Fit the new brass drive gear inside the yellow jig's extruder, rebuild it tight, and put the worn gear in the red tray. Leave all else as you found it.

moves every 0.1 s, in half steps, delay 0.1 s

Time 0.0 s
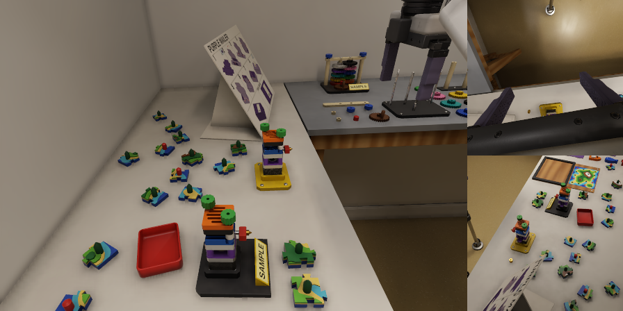C531 R578547384500600499508499400110e561520302

hold
B505500500
B519500500
B534500500
B544500500
B545500500
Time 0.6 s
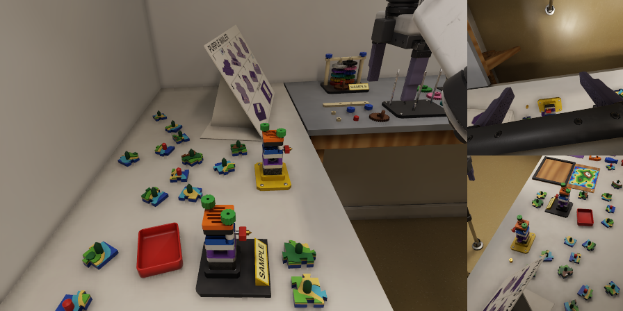C531 R569547383500600499508499400110e554520301

B536500500
B520500500
hold
hold
hold
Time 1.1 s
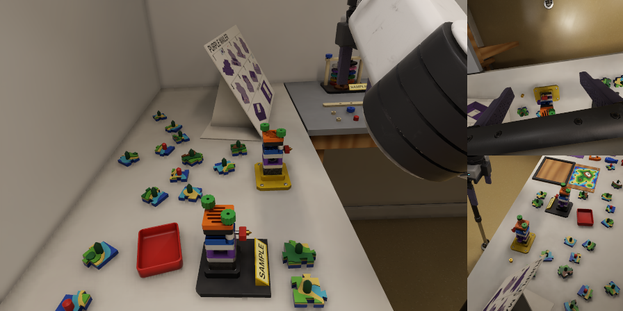C531 R556547382501600499508499400110e538520300

hold
hold
hold
R488498502
R472496503
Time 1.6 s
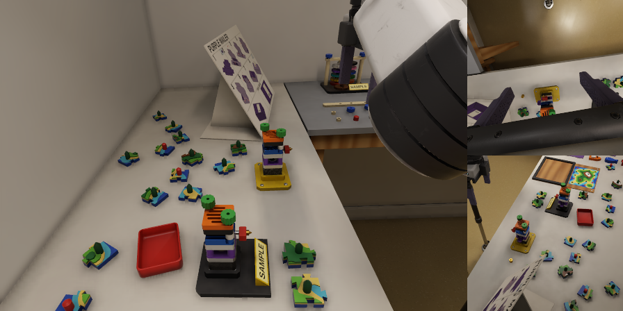C531 R556547382500600499508499400110e539520300

R449494504
R427490507e505490496
R412488508e511476496
R411486506501500502500e507484502
R430488506
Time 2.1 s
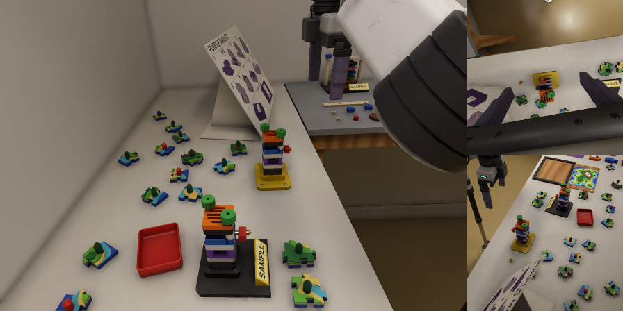C531 R538545384501600499508499400110e539519300

R453492505
R475496502
hold
hold
hold
hold
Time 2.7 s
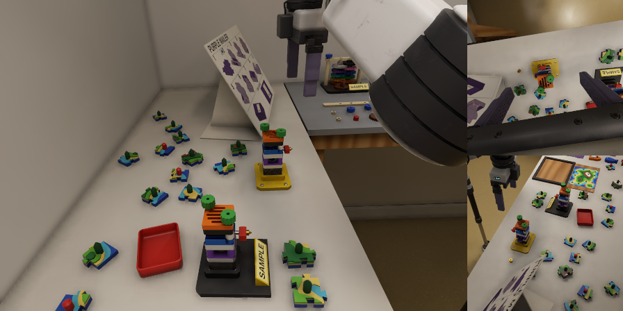C531 R529543384500600500507500400110e539518302

R497500499500512500460
R493500498500526500460
R484502497501548502460e496508499
R480506496501568502500e500502494
R477516493500582500500e499504492
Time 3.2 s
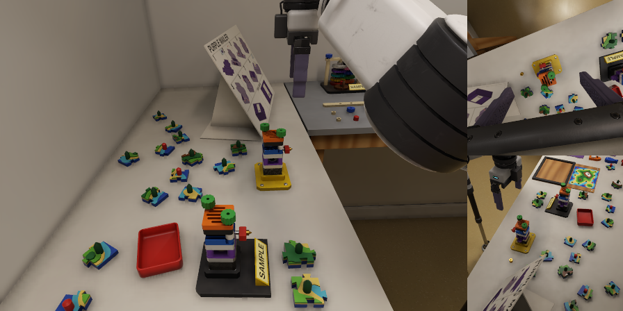C531 R527544384500600500480500402108e539520302

R475530494500586500460e499508490
R475552494500582500460e491530486
R479572494499570503460e485546486
R486576496501544502460e494528481
R495570497500520500500e500512481
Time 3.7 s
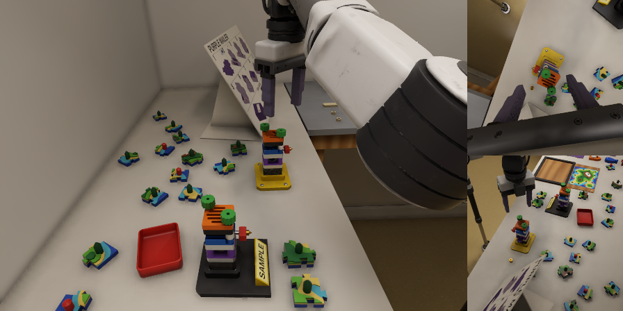C531 R521557382500600500421500438062e537526299

R499554498e498512488
R498538501500502500500
R500526500
R500516500
hold
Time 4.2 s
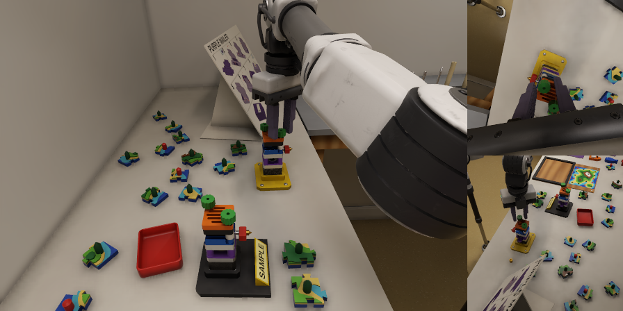C531 R521569382500600500418500443030e536529296

hold
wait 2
R503500501500498500470
R504500501500496500500
R503500501500494500500
R500500500500486500500
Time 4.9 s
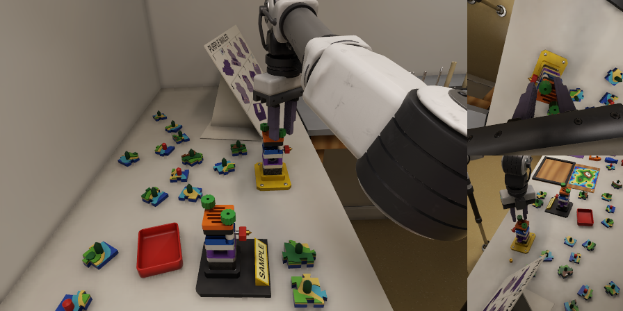C531 R521569382500600500419500441029e536530296

R500500500500446500500
R500500500500404500500
R500500500502384499500
R500500500502380499500
R500500500502380499500
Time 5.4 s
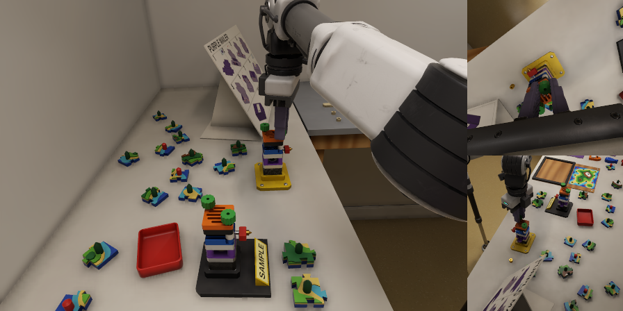C531 R521569382499600500478500402018e538525295

R500500500502380499500e506488498
R500498500502380499500e503496497
R501498502504380499500e499506496
R501498502504380499500e501500496
R500498500504382499500e499506496
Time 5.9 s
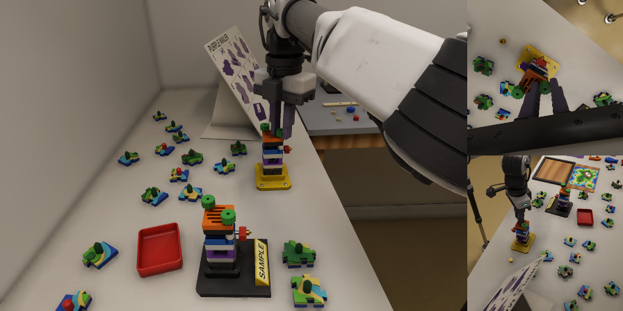C531 R521569382500600499579500438018e539521295

R500498500502380499500
R500498500502380499500e500500500
R500498500502380499500e499500498
R500498500502380499500e497506499
R500498500502380499500e502498499
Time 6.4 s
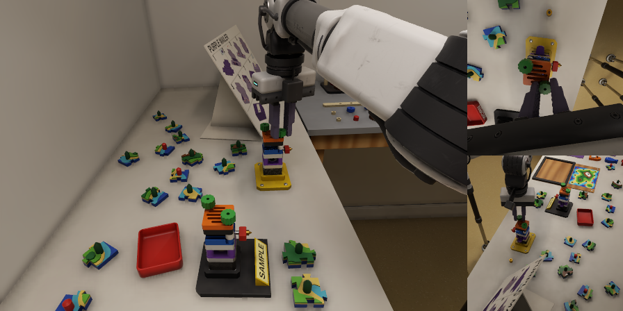C531 R521569382500600500590500544018e540521295

R500496500502380499500e498504501
R500496500502380499500e500498500
R500496500502380499500e498504501
R500496500502380499500e502498499
R500496500502380499500e502498499
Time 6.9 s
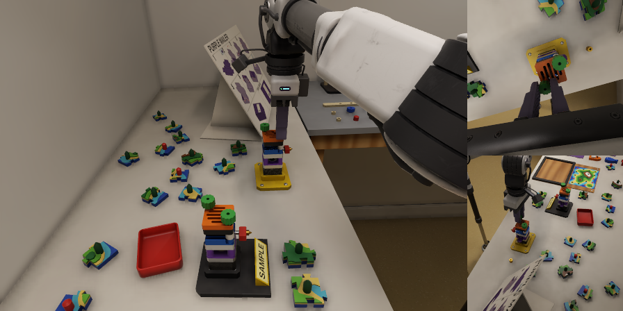C531 R521569382500600500499500600018e539521295

R500496500502380499500e502496499
R500496500502380499500e499502498
R500496500502380499500e499500498
R501496502502390499500
R501496502502430499500
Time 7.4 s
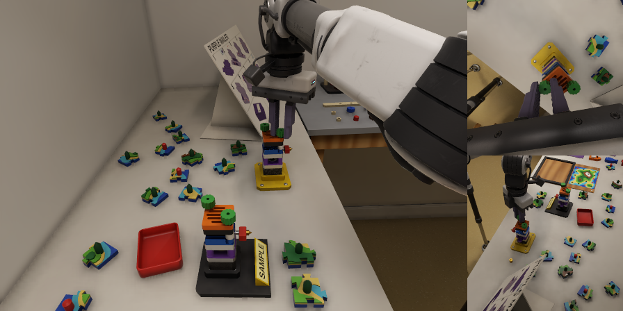C531 R521569382500600499410500544018e540521295

hold
hold
hold
R500500500500500500500
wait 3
R501498502500506500510
R503496501500518500508
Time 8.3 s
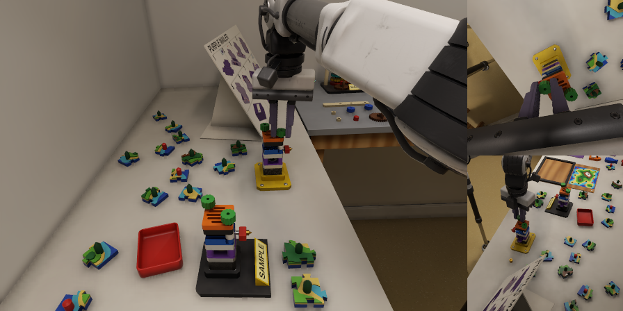C531 R521569382500600500403500524018e541518295

R503496501501556502500
R503496501501596502500
R503496501500616500500
R499500498498620501500e483540506
R497502499499620503500
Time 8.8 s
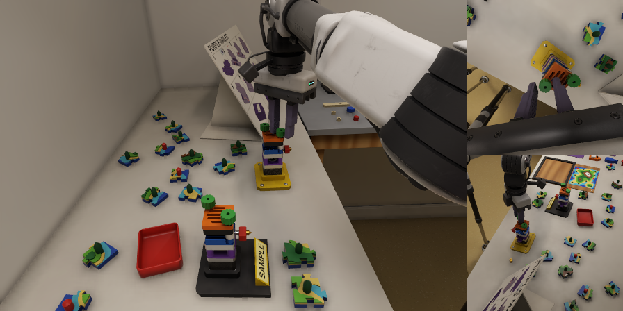C531 R522568382500600500436500576026e539523295

R500502500501620502500
R502500499498620501500e496512501
R500500500498620501500e499502503
R500500500498620501500
R500502500500620500500e501498497
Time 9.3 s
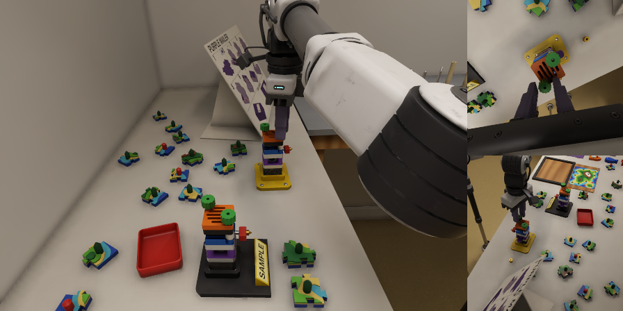C531 R521568382500600500541500591026e536529296

R500502500500620500500
R500500500501620502500e504490499
R501500502499620503500
R500500500498618501500e499502503
R500500500498620501500e502494499
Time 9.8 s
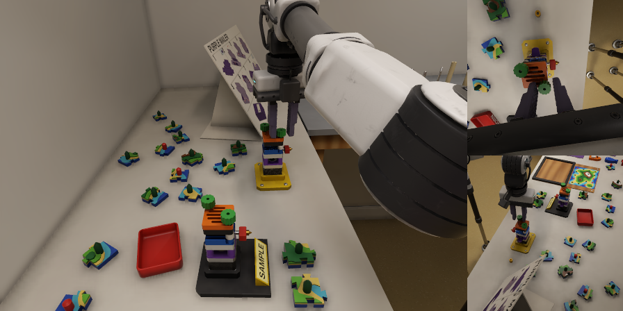C531 R521568382499600500600501502026e536529296

R497500499500620500500
R500500500500620500500e500500500
R500502500498620501500e500498500
R500500500499620503500
R500500500500620500500e502496499
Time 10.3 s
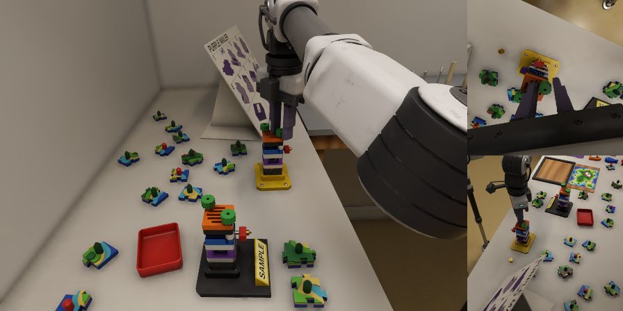C531 R521569382500600500545500411026e536529296

R500502500498618501500
R500500500499618503500e503492497
R501500502500620500500e500498500
R500500500498612501500
R500500500498570501500
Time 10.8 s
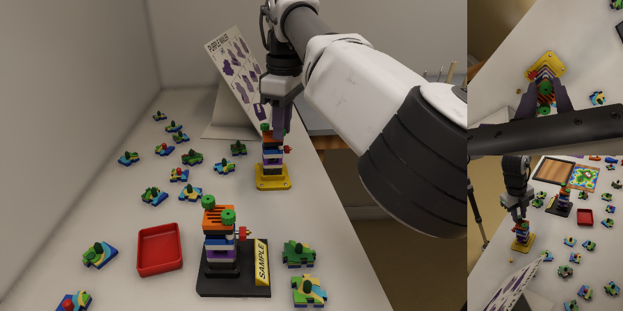C531 R521569382500600500440500420026e536529295

R500500500500526500500
hold
hold
R500500500500494500474
R500500500500482500500
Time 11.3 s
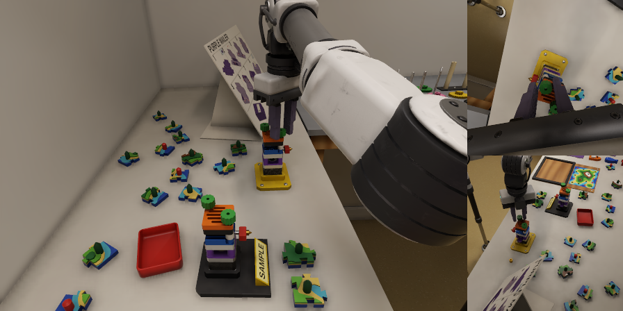C531 R521569382500600500418500443026e535532296

R500500500500442500500
R500500500500402500500
R500500500502386499500
R501500502502382499500
R501500502502380499500
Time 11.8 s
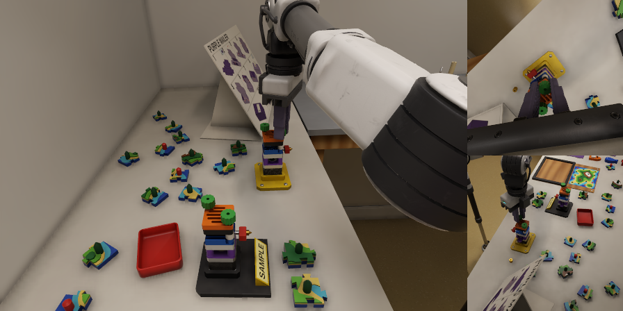C531 R521569382499600500467500405018e537527295

R500498500502380499500
R500498500502380499500e506488498
R501498502504380499500
R501498502504380499500e501502496
R501498502504380499500e501500497
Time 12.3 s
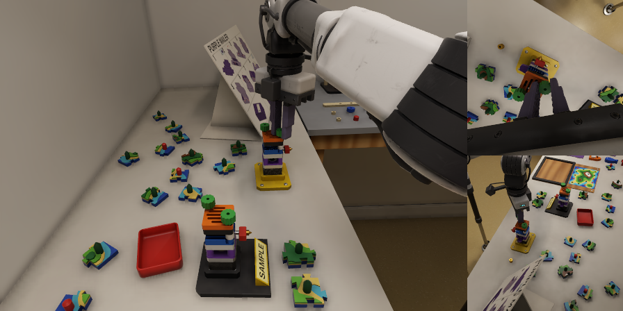C531 R521569382500600499571500430018e540520295

R500498500502382499500e497508497
R500498500502382499500e501500496
R500498500502380499500e499504498
R503498501502380499500e501498497
R503496501502380499500e497506499
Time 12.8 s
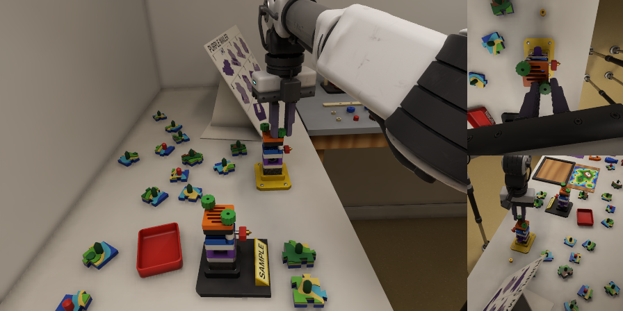C531 R521569382500600500594500533018e540521295

R503496501502380499500
R503496501502380499500e501500497
R503496501502380499500e500500500
R503496501502380499500e497506499
R503496501502380499500e501500497
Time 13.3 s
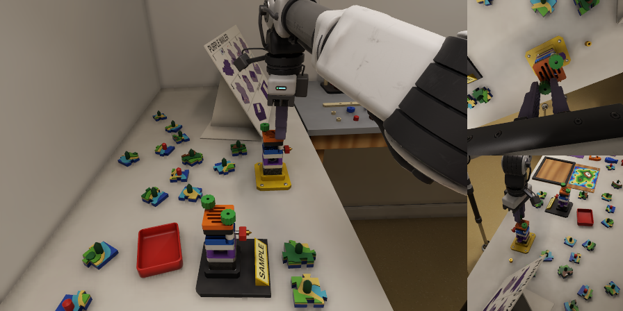C531 R521569382500600499511501599018e540520295

R503496501502380499500e499504498
R503496501503380501500e501498497
R503496501503382501500
R503496501502390499500e509480497
R501496502502430499500
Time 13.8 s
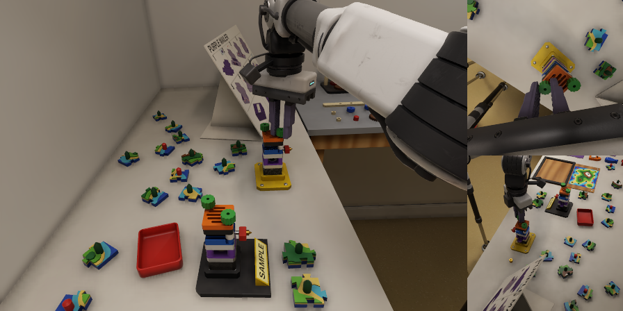C531 R521569382500600499415500553018e540519295

R501496502503474501500
hold
hold
R500500500500500500500
hold
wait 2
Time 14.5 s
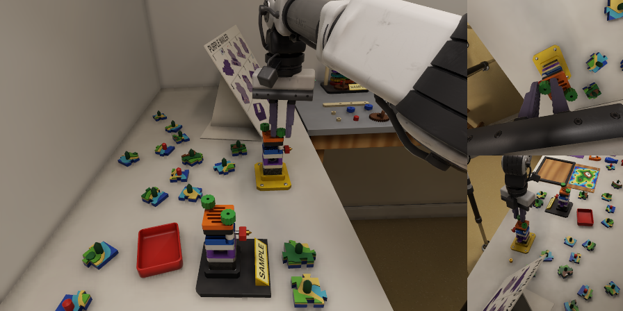C531 R521569382500600499403500524018e541517295

R501498502500506500510
R501496502503518501508
R501496502503556501500
R501496502500598500500
R502498499498616501500
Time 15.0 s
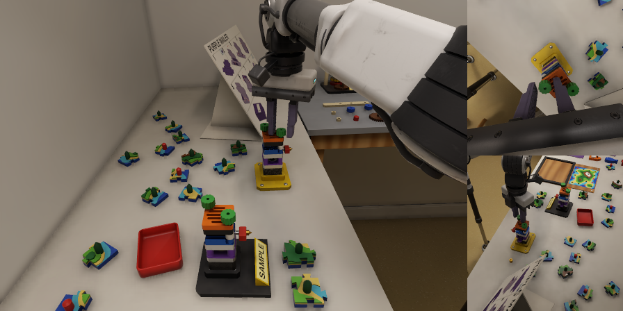C531 R521568382500600500414500551028e540519295

R499502498499618503500e484540503
R499502498501620502500
R500502500500620500500
R500500500498620501500e495510504
R500500500498620501500e499500503
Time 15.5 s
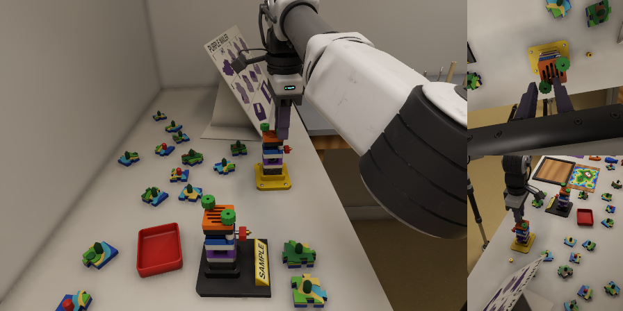C531 R521568382500600501509499600026e536529295

R500500500499620503500
R500502500501620502500e501498502
R500502500500620500500
R500498500498618501500e500500500
R500500500498618501500e501496502
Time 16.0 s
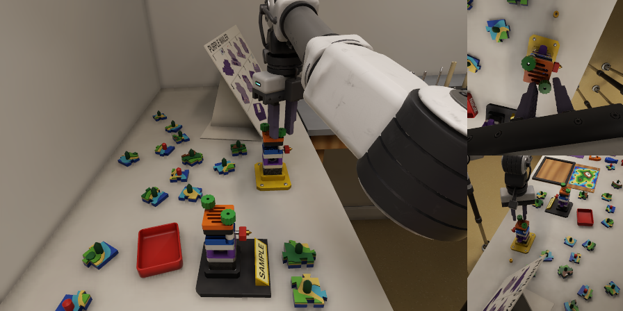C531 R521568382500600500594500535026e536530295

R500500500498620501500
R500500500500620500500e501498497
R500502500500620500500
R500500500499620503500e503492497
R501502502499620503500e502494499
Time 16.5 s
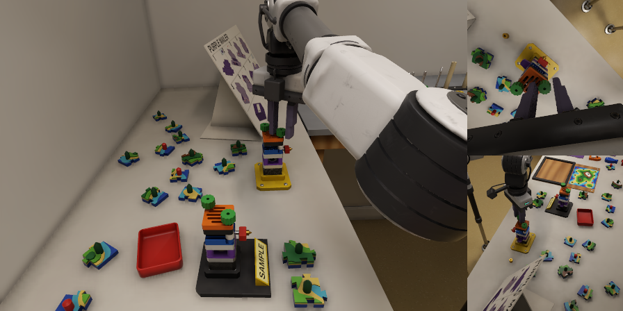C531 R521568382500600500572500431026e536530296

R500500500498620501500e498504501
R500500500500620500500e500500500
R500500500500620500500
R500500500498620501500e501498502
R500502500498620501500e503492501
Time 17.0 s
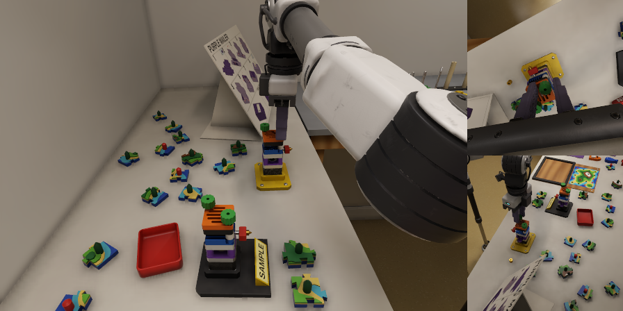C531 R521568382500600500469500405026e536530295

R500500500498610501500
R500500500500570500500
hold
hold
hold
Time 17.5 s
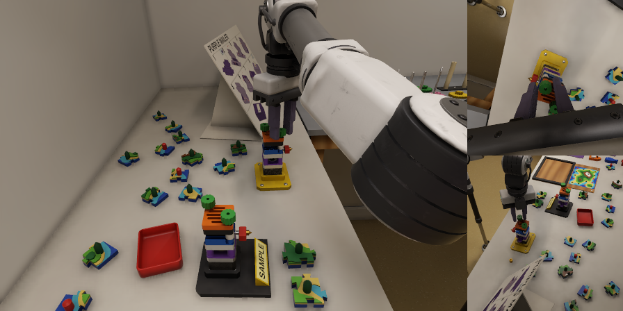C531 R521569382500600500418500443026e536531296

R499500498500496500474
R499500498500484500500
R500500500500442500500
R501500502500402500500
R500498500500384500500
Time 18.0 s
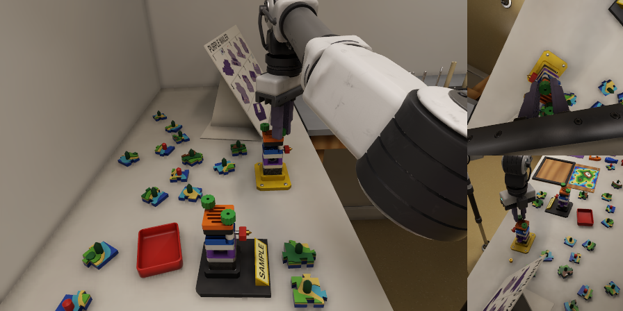C531 R521569382500600500439500421018e536530296

R500498500502382499500
R500498500502380499500
R500498500502380499500
R500498500502380499500e506486498
R500498500502380499500e501498497
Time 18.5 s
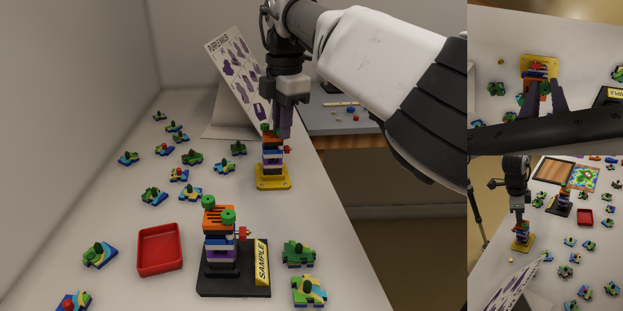C531 R521569382500600500544500410018e540521295

R500498500502380499500e497506499
R500498500502380499500e499502498
R500498500502380499500e499504496
R500496500502380499500
R502496499502380499500e501500497
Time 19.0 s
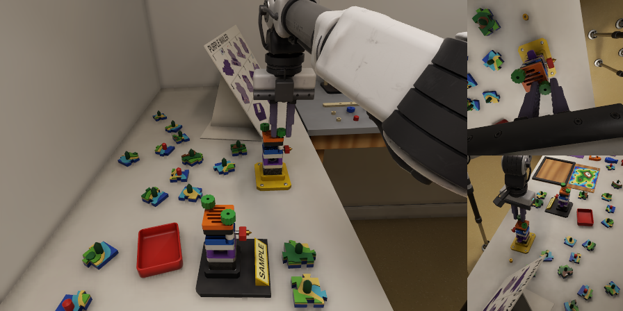C531 R521569382500600499600500501018e539521295

R502496499502380499500e501500497
R502496499502382499500e497506499
R502496499502382499500e501498497
R502496499502380499500e497506499
R502496499502380499500e501498497
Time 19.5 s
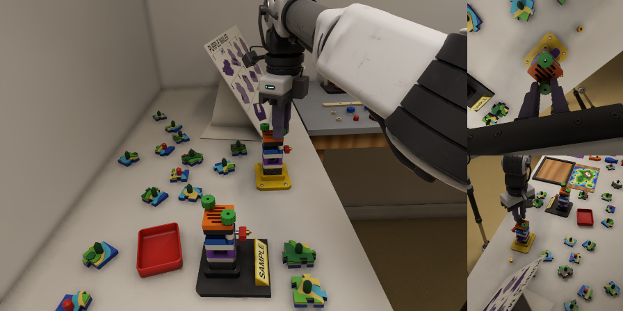C531 R521569382500600500543500590018e540520295

R502496499502380499500e499504498
R502496499502380499500e501498497
R503496501502380499500e497506499
R503496501502380499500e502496499
R503494501502380499500e509484495
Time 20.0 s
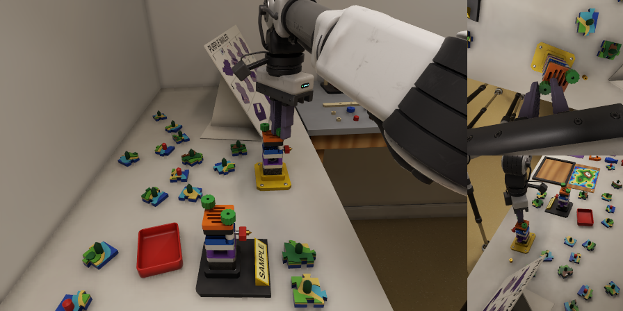C531 R521569382500600499437501578018e540521295

R503494501503390501500e503496497
R503494501503430501500
hold
hold
hold
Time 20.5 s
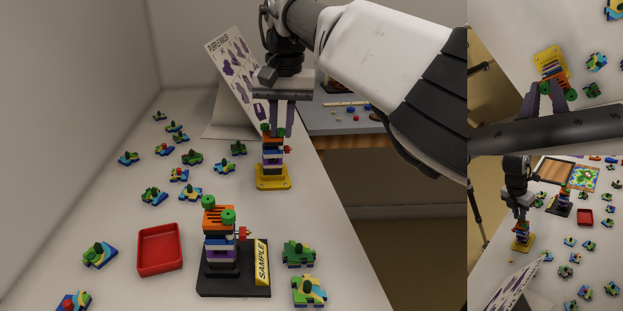C531 R521569382500600499403500524018e540519295

R502498499500500500500
hold
hold
hold
R500500500500500500500
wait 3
R500498500500506500510
R501496502502520499508
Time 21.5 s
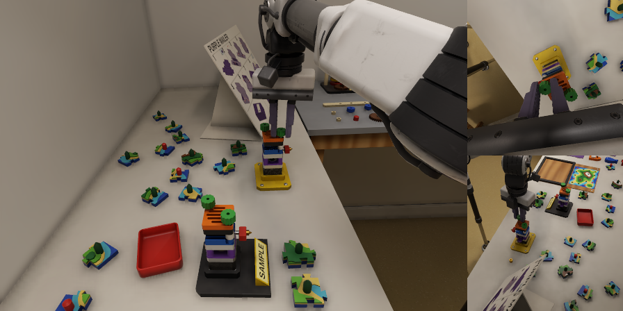C531 R521569382500600499403500523018e540519295

R503496501503558501500
R503496501501598502500
R500498500498616501500
R498500501498618501500e484540508
R499502498498620501500
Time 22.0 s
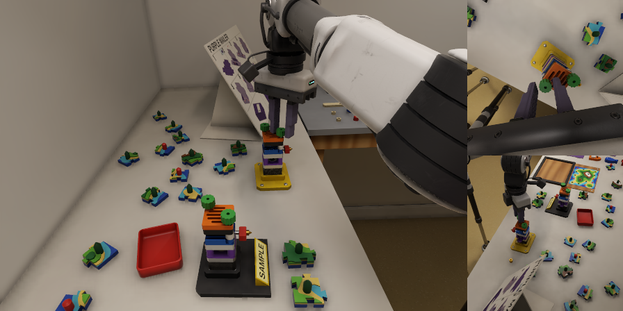C531 R521568382500600500436500577026e538524295

R500502500498620501500e494516502
R500500500500620500500e500500500
R500500500500620500500
R500500500500620500500e501498497
R500502500499620503500
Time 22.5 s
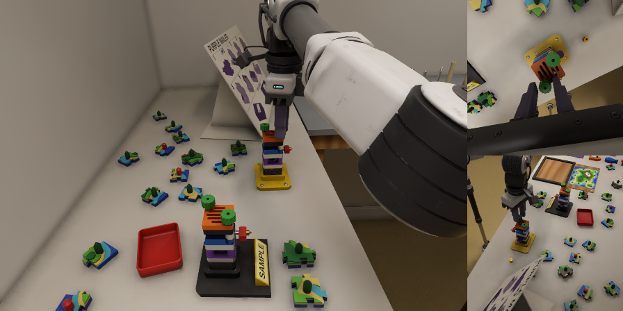C531 R521568382500600500541500591026e536530296

R500500500499618503500e500500500
R500502500500618500500e500498500
R500500500500620500500
R500500500498620501500e502494499
R500502500498620501500
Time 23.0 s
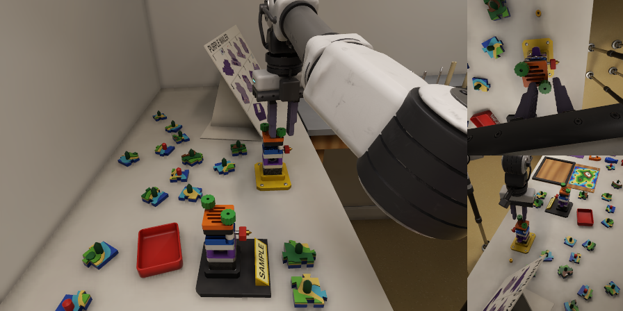C531 R521568382500600500600500503026e536530296

R500500500500620500500e502496499
R500500500500620500500e502496499
R500500500499620503500
R500500500499620503500e500500500
R500502500500620500500
